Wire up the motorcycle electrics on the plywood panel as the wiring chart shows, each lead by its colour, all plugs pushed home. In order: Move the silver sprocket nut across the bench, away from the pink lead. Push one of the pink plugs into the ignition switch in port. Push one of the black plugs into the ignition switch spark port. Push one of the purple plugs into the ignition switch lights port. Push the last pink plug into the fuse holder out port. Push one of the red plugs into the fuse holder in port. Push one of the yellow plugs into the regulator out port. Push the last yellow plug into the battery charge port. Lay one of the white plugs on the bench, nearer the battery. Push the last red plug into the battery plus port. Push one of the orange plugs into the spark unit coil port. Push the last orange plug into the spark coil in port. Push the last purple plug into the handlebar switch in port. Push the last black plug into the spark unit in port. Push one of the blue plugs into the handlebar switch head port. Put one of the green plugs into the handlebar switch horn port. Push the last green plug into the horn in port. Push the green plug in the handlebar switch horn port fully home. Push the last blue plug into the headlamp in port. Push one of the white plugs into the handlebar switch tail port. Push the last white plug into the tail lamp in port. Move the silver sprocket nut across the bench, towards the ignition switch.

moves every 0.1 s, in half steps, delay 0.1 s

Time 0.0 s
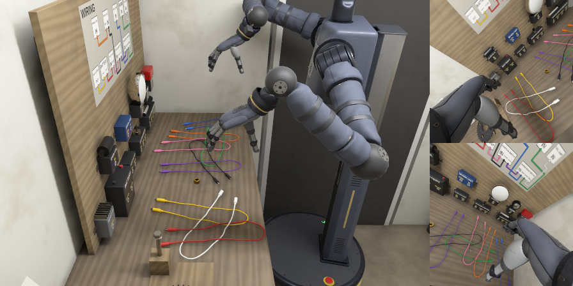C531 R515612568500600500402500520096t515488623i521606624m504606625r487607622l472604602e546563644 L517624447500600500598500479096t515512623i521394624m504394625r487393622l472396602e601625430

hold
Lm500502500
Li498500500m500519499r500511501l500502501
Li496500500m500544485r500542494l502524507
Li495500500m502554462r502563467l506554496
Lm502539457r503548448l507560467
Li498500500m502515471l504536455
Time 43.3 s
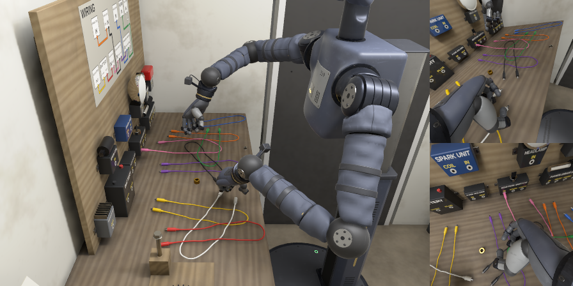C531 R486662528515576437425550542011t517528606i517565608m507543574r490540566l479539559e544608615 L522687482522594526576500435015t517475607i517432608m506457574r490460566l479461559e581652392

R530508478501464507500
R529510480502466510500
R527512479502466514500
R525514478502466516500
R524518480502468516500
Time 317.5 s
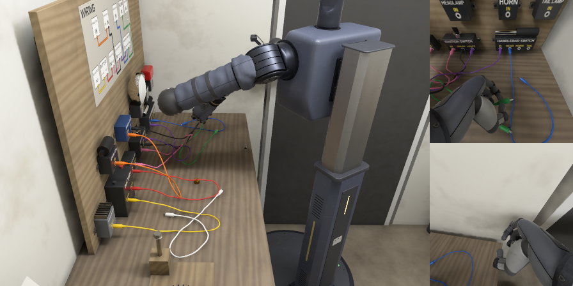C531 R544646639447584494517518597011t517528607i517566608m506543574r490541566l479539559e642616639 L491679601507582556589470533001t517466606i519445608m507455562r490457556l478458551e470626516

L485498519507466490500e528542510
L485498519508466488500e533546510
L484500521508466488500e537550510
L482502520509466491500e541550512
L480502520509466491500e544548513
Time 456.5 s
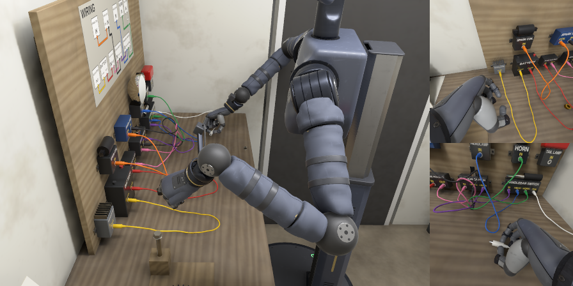C531 R501693588484586451405500532001t518535606i519556608m507545563r490542556l478542551e591608635 L481652431508584553598483512010t518471607i517435608m507457574r490460566l479461559e570643386

hold
R497478503499508497500
R492456507496518494500
R486442518495526491500
R478438530493532490500r499501500
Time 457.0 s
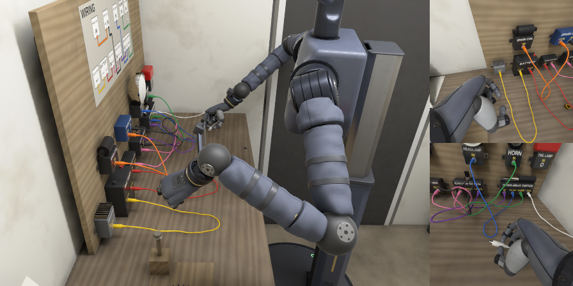C531 R499685590482586452410505543001t518535606i519556608m507545563r490542556l478542551e592604636 L481652431508584553598483512010t518471607i517435608m507457574r490460566l479461559e570643386

R470442537493534490500t500506498i500494497
R466450542493534490500t500507497i501493496
R462456546491536491500t500506498i501494497
R459460547491536491500t501505498i501495498r500501499
R455462548491536491500
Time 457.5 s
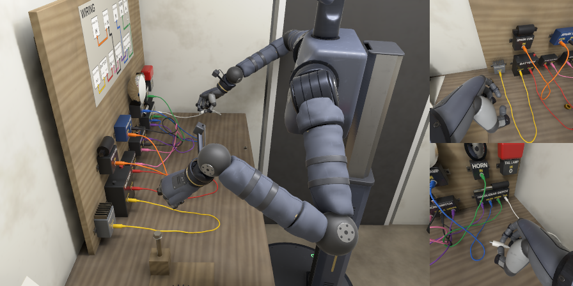C531 R489671601473584453430517570001t517535606i519556608m507545563r490543556l478542551e590600637 L481651431508584553598483512010t518471607i517435608m507457574r490460566l479461559e570643386

R453464551491536491500i501495497
R452468553490534493500e463496499
R449472554489534495500e461500498
R445474554491536496500
R446476552491536496500
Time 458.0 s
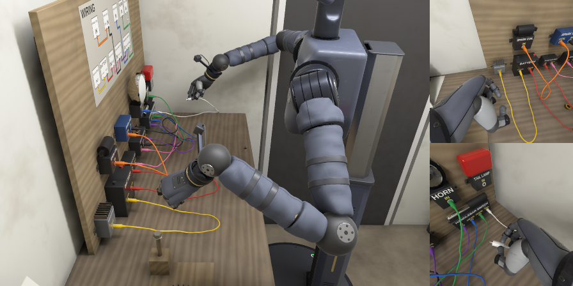C531 R475663616462581455458528586001t518534606i519556608m507545563r490543556l478542551e580601636 L481652431508584553598483512010t518471607i517435608m507457574r490460566l479461559e570643386

R443478553488536497500
R439480554488536497500
R435482552490536498500
R434486549489536500500
R438492540491530500500t500507497i501494497
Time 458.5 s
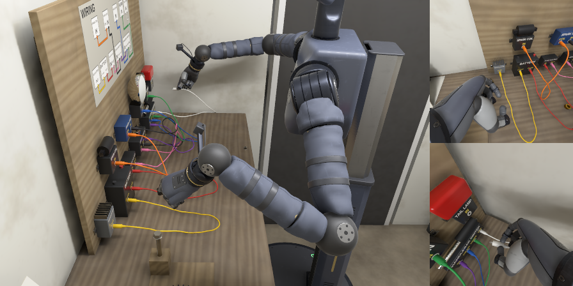C531 R457658630450578461490539591001t518534606i519556608m507545563r490543556l478542551e564605632 L481651431508584553598483512010t518471607i517435608m507457574r490460566l479461559e570643386

R445496530493524501500t501508496i502492496e440500477
R454498519497514501500t501509495i502491495
R464500512t501510494
R474502508t501509495
R482502505500500500500t501505497i500495497
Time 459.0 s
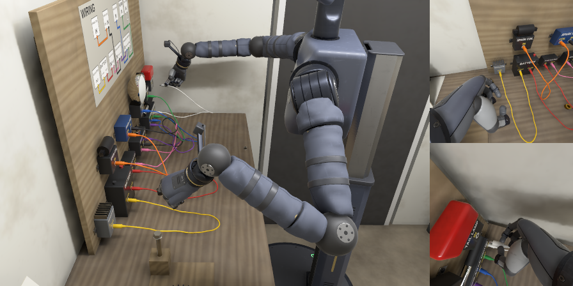C531 R445657636446576464500542591001t518535606i520556608m507545563r490543556l478542551e552605626 L481652431508584553598483512010t518471607i517435608m507457574r490460566l479461559e570643386

R491502500t501505498
hold
hold
hold
hold
R491502500501504498500
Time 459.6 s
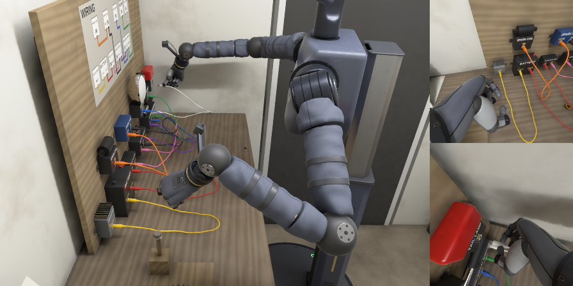C531 R444657636446576464500542591001t518534606i519556608m507545563r490543556l478542551e551605625 L481652431508584553598483512010t518471607i517435608m507457574r490460566l479461559e570643386

R482504501501508498500
R478504499499508497500
R480504500499508497500
R484502502
R488502501501502498500
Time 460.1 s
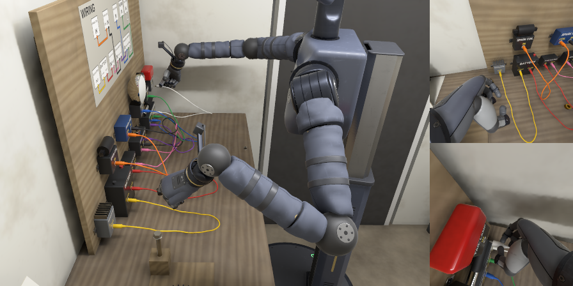C531 R439659636445577467506543590001t518534606i519556608m507545563r490543556l478542551e544606621 L481652431508584553598483512010t518471607i517435608m507457574r490460566l479461559e570643386

R491500500
R492500499
R494500499
R493498501
hold
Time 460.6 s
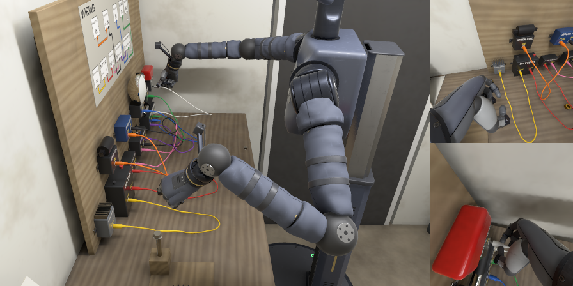C531 R437659636446578468507542590001t518534606i519556608m507545563r490543556l478542551e542606619 L481652431508584553598483512010t518471607i517435608m507457574r490460566l479461559e570643386

R496496500t501506497
R496496500t501507497i501494497
R496496500t501508496i501493496
R496498500t502509495i502491495
Rt502510495
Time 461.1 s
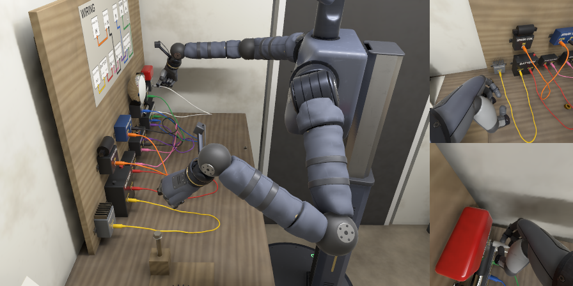C531 R437658636446578468507542590001t517535606i519556608m507545563r490543556l478542551e541605619 L481651431508584553598483512010t518471607i517435608m507457574r490460566l479461559e570643386

Rt502511494i502489494
hold
hold
R496498498t503517490i503485490
R495496498t504519488i504482488
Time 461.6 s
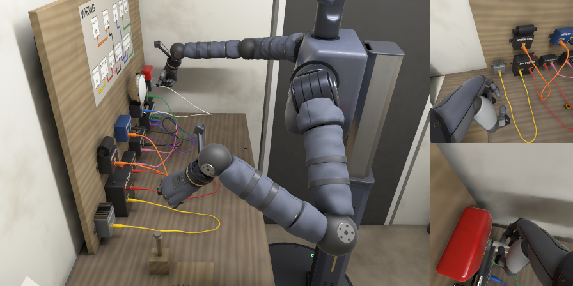C531 R436658636446578468507542590001t517535606i519556608m507545563r490543556l478542551e541605619 L481651431508584553598483512010t518471607i517435608m507457574r490460566l479461559e570643386

R490496498t504521487i504481487
R486496498
R482496496t504520488
R478496495
R476496496
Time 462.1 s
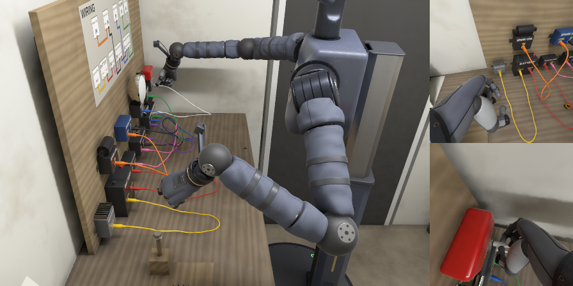C531 R436658636446578468508542590000t516536606i519556608m507545563r490543556l478542551e539605618 L482651431508584553598483512010t518471607i517435608m507457574r490460566l479461559e570643386

R472498494
R474498495
R474496495
hold
hold
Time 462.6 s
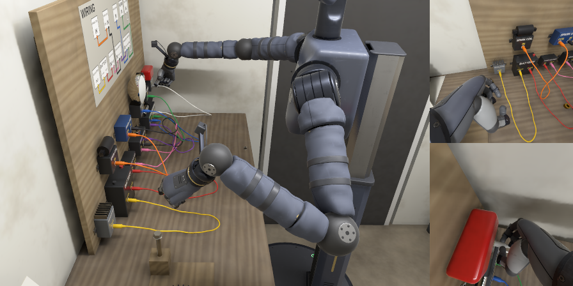C531 R433657636446578469508542590000t513536605i518556608m507545563r490543556l478542551e536605615 L482651431508584553598483512010t518471607i517435608m507457574r490460566l479461559e570643386

R486498496
R495498498
R501500498
R505500498
R506500496
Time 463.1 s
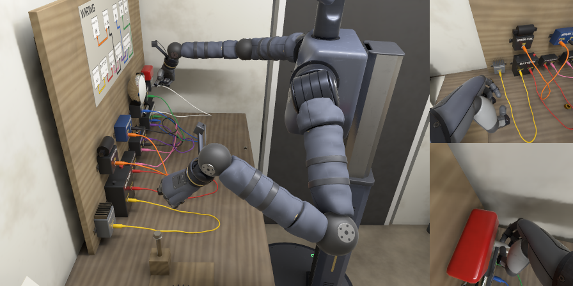C531 R434657636446578468507542590000t514536605i519556608m507545563r490543556l478542551e538605617 L481651431508584553598483512010t518471607i517435608m507457574r490460566l479461559e570643386

R507500499
R506500501 L500500500
hold
R506498501
hold
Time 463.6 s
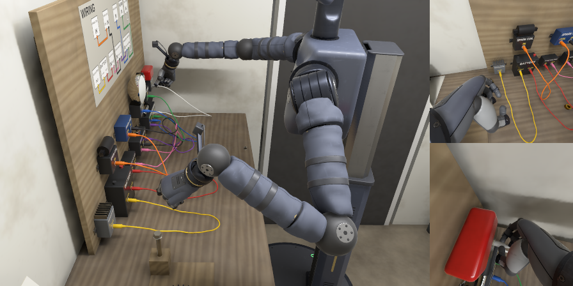C531 R434658636446578468507542590000t516536606i519556609m507545563r490543556l478542551e539606618 L481652431508584553598483512010t518471607i517435608m507457574r490460566l479461559e570643386

hold
Rt503520488
R506500501
R504500500 L503498497
hold
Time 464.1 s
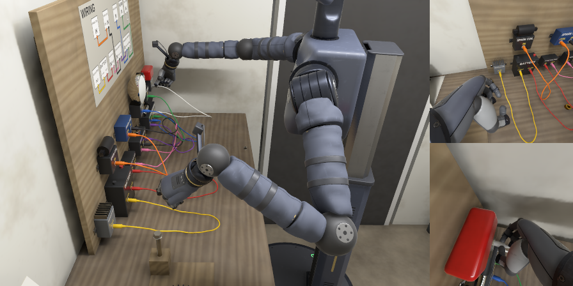C531 R434658636446578468507542590000t516536606i519556609m507545563r490543556l478542551e539605618 L481652431508584553598483512010t518471607i517435608m507457574r490460566l479461559e570643386

hold
Rt502515491i503484489 L502500501
Rt501505497i501494497
Rt500499500i500501500
Rt500498500i499502500
Rt500497500i499503500
Rt500496500i500504500
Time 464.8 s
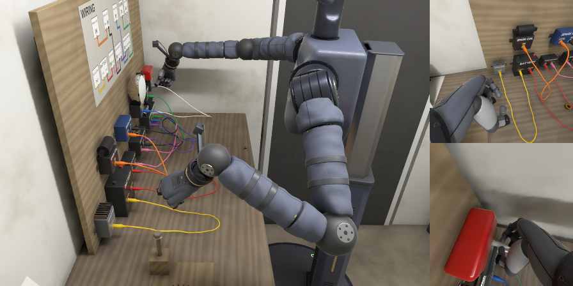C531 R435657636446578468507542590003t516534606i518559609m507545563r490543556l478542551e539606618 L481652431508584553598483512010t518471607i517435608m507457574r490460566l479461559e570643386

R502500501t501493501i500508499m500499505r500498504l501498503
Rt501497501i499506499m500498507r500499503l500499503
Rt501499500i499503499m500498507r500498506l500498505
Rm499500506r500499504l500499503
Rt501500500i500499500r500500504
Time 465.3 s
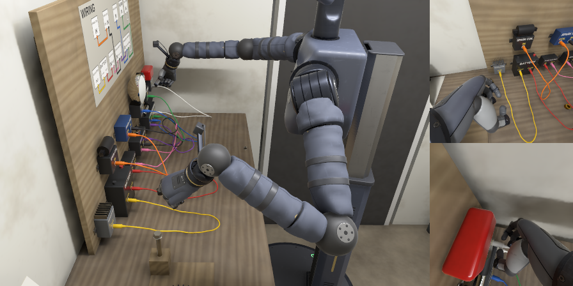C531 R435658636446578468507542590011t517529607i517566608m507543570r490541561l478540556e540606618 L481652431508584553598483512010t518471607i517435608m507457574r490460566l479461559e570643386

Rm500500503r500500502l501500502
Rr500500502
Rm500500501r500500502
R502498501r500500502l500500502
R510492502r500499501
R522482505r500499501
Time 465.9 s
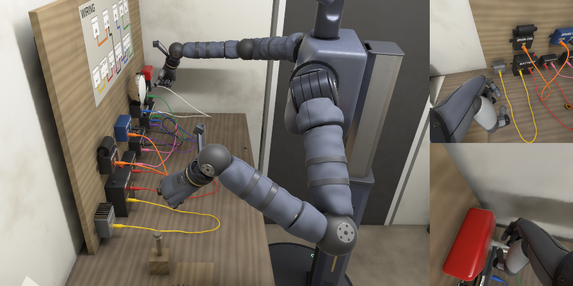C531 R435657636446578468507542590011t517529607i517565608m506543574r490541566l478539559e541605619 L481652431508584553598483512010t518471607i517435608m507457574r490460566l479461559e570643386

R538476508
R551476503500496500500e557486539
R558482493502484501500e564484542
R559490485504470500500
R557498480504464500500
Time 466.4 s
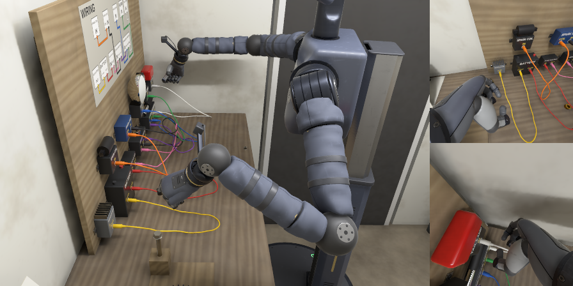C531 R448652636448578465500541591011t517529607i517565608m506543574r490540566l478539560e556602629 L481652431508584553598483512010t518471607i517435608m507457574r490460566l479461559e570643386

R555502476504464500500
R552504473504462500500
R551506470504462502500
R551508470504464502500
R551510470505464502500
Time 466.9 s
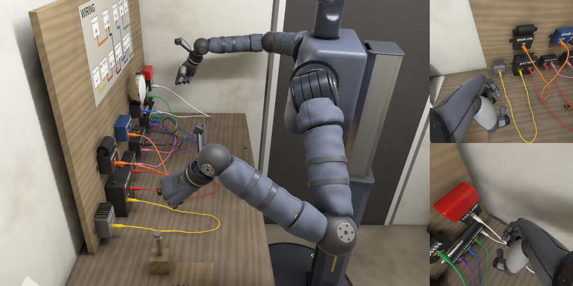C531 R462653629461580454471537588011t517529607i517565608m506543574r490540566l478539560e569601634 L481652431508584553598483512010t518471607i517435608m507457574r490460566l479461559e570643386

R547510468505462502500
R545510468504462502500
R546510466504464502500
R546512466503464503500
R546514466503462503500
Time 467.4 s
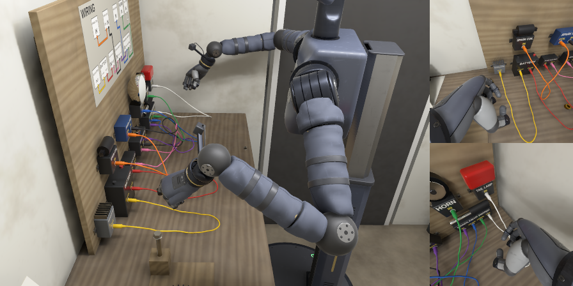C531 R476656621476581447441531575011t517529607i517565608m506543574r490540566l478539560e582599637 L481652431508584553598483512010t518471607i517435608m507457574r490460566l479461559e570643386

R546514466505462504500
R544514465503464503500
R542514464503464503500
R542514464503464503500
R542516464502464505500
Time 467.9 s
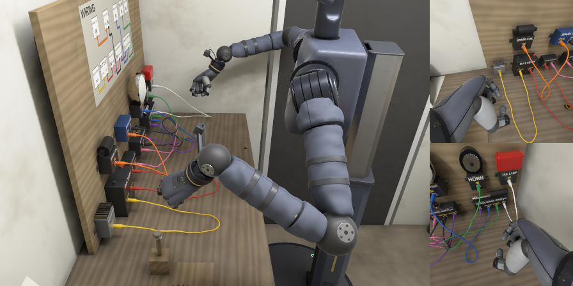C531 R490660610494583445416526548011t517529607i517565608m506543574r490540566l478539560e592596637 L481652431508584553598483512010t518471607i517435608m507457574r490460566l479461559e570643386

R540516465502464505500
R542516466502462505500
R541516463500462504500
R541518463500464504500
R538518464500464504500
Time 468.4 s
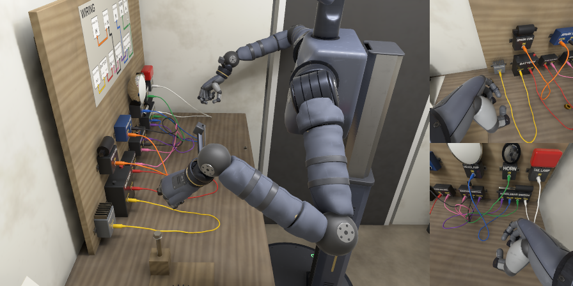C531 R502665600509584447404521516011t517529607i517565608m506543574r490540566l478539560e597595637 L481652431508584553598483512010t518471607i517435608m507457574r490460566l479461559e570643386

R538518464500462504500
R538518464499462506500
R537520466499464506500
R535520465499464506500
R535520465498464505500
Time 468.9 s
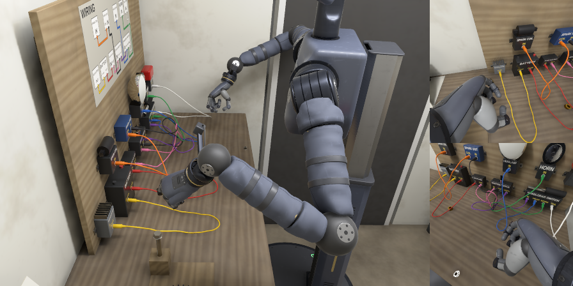C531 R513670591522585452403515482011t517529607i517565608m506543574r490540566l478539560e597596637 L481652431508584553598483512010t518471607i517435608m507457574r490460566l479461559e570643386

R535520465498464504500
R533520466498462504500
R532520468498462505500e485510500
R531520470496464505500
R528520471496464505500
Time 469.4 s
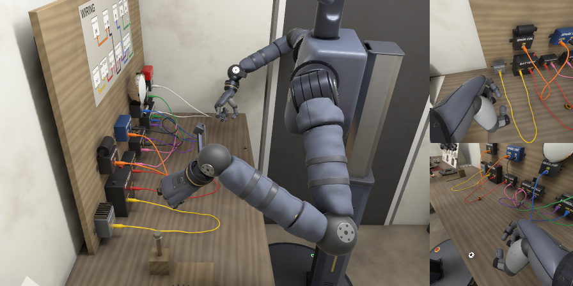C531 R523676582533586460415510449011t517529607i517565608m506543574r490540566l478539560e594599637 L481651431508584553598483512010t518471607i517435608m507457574r490460566l479461559e570643386

R529524469497464503500
R526524472497464503500
R524522476496464505500
R521522477496464505500
R518524480497464503500
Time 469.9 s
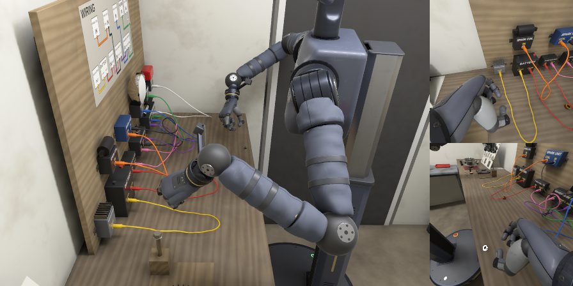C531 R530681576541586469434505425011t517529607i517565608m506543574r490540566l478539560e590605636 L481652431508584553598483512010t518471607i517435608m507457574r490460566l479461559e570643386

R513522486497468503500
R509518491497476501500
R504514495497482501500
R501508498497488501500
R500504500500494500500
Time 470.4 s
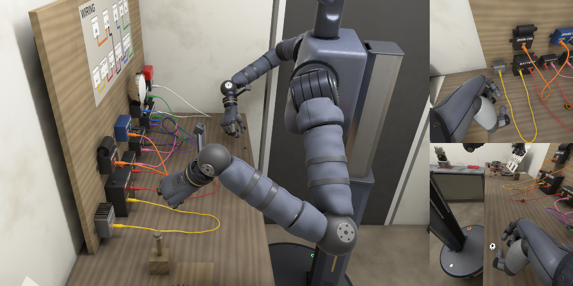C531 R534687572547586478457501410011t517529607i517565608m506543574r490540566l478539560e583612634 L481652431508584553598483512010t518471607i517435608m507457574r490460566l479461559e570643386

R500500500500498500500
hold
R500500500
hold
hold
R511504485504500506500t500497500i500503500
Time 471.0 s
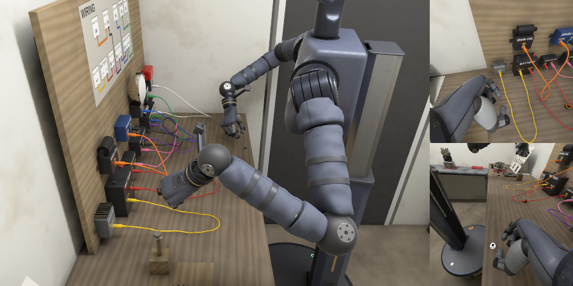C531 R534687572547586479459500409011t517529607i517565608m506543574r490540566l478539560e583612634 L481652431508584553598483512010t518471607i517435608m507457574r490460566l479461559e570643386

R521508472507500514500
R525522469510500522500
R521538472511500525500
R514540484508500517500
R504534495503500508500
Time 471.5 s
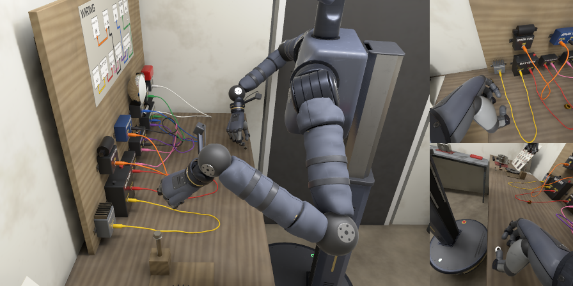C531 R538695566532594486459501409015t517526607i517568608m506543574r490540566l478539560e587612634 L481651431508584553598483512010t518471607i517435608m507457574r490460566l479461559e570643386

R500528500e490506498
R500520500e490506498
R498514499
R501510498
hold
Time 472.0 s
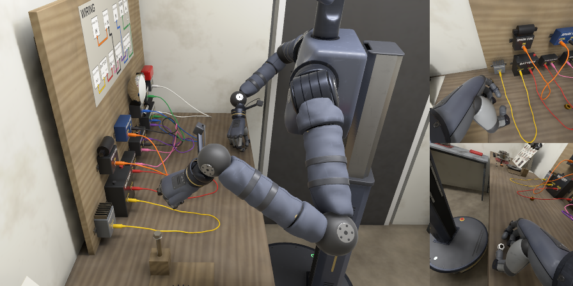C531 R538700566531594486459500409015t517526607i517568608m506543574r490540566l478539560e586614633 L481652431508584553598483512010t518471607i517435608m507457574r490460566l479461559e570643386

hold
Rt500504500i500495500
Rt500505500
Ri501494500
Ri501494500
Rt500501500i501494500
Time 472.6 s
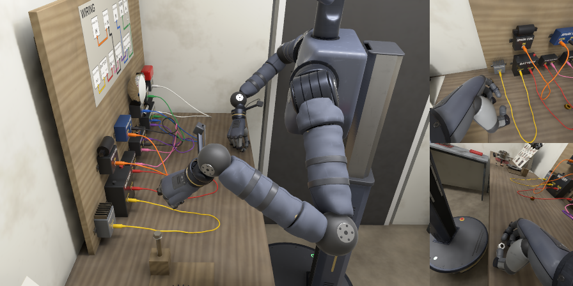C531 R538700566531594486459500409008t517530607i518563608m506543574r490540566l478539560e586614633 L481652431508584553598483512010t518471607i517435608m507457574r490460566l479461559e570643386

Rt500502500i500494500
Rt500503499i500494499
Rt500500499i500498499
Rt500502498i501496497m500500499r500500499l501500499
Rt500505497i501494496m500500497r500500497l501500497
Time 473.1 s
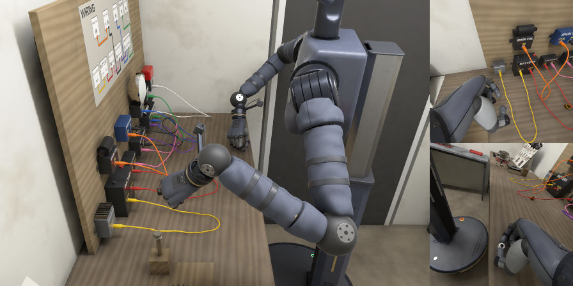C531 R538700566531594486459500409004t517531607i518558609m506543574r490540566l478539560e586614633 L481652431508584553598483512010t518471607i517435608m507457574r490460566l479461559e570643386

Rt500506497i501493496m500500497
Rm500500497r500500497l501500497
Rt500505497m500500497r500500497
Rm500500497r500500497l500500498
hold
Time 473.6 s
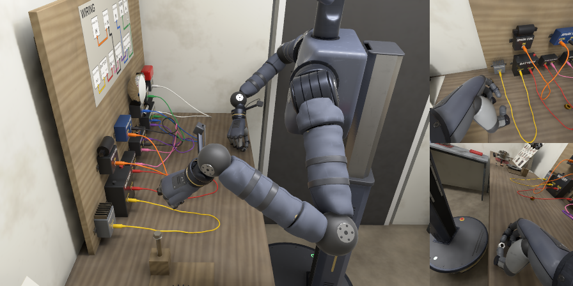C531 R538700566531594486459500409004t518532607i518558609m506543569r490540562l479539556e586614633 L481652431508584553598483512010t518471607i517435608m507457574r490460566l479461559e570643386

Rm500500497r500501497l500500498
hold
R500492500m500500497r500501497l500501498
R500486500
R500482500m500501498r500501498l500501498
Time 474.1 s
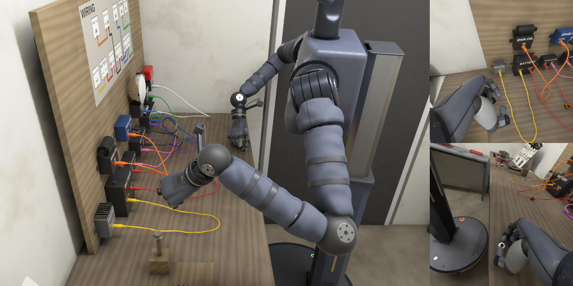C531 R538699566531594486459500409004t518532607i518558609m506544565r490541558l478540553e586613634 L481652431508584553598483512010t518471607i517435608m507457574r490460566l479461559e570643386

R500480500
R499480502
R500480500m500501499r499502499l500501500
R501486498
hold
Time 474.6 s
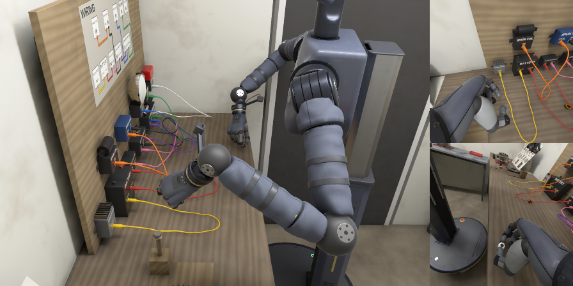C531 R538694566531594486459500409005t518532607i518558609m506545563r490543556l478541551e587611634 L481652431508584553598483512010t518471607i517435608m507457574r490460566l479461559e570643386

hold
hold
R499484502
R496466500
R487450501
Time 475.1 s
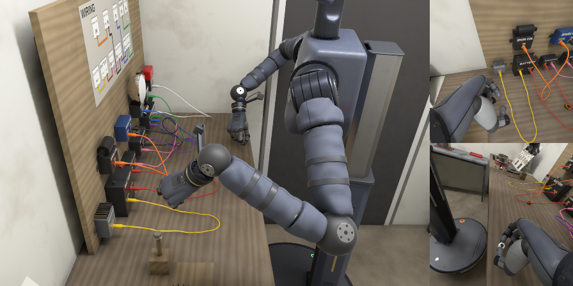C531 R538690566531594486459500409005t518532607i518558609m506545563r490543556l478542551e588609635 L481652431508584553598483512010t518471607i517435608m507457574r490460566l479461559e570643386

R477442503
R463444503
R452454505
R442468507
R435482508
